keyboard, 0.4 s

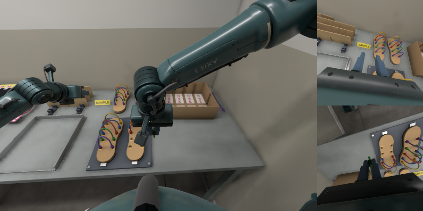R -16 340 257, 2 98 19, -100 2 -1, 10. L -344 324 455, 1 60 80, 100 -5 2, 31. Base. Camera 540, 0 66 75, 100 0 0

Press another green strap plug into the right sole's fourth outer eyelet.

R> a15 r2 w16 k19 e28 l7 x10
